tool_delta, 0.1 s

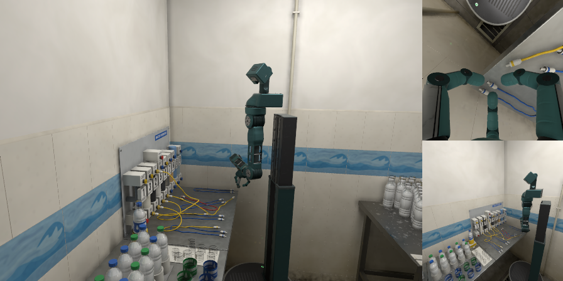R 235 757 1954, -8 99 14, -99 -7 -7, 31, tips 0 -24 137, 21 12 136, -20 12 136. Base. Camera 849, 0 20 98, 100 -1 0

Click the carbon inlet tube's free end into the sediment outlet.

R500501500500500500499t500500500i500500500m500500501 B500500500
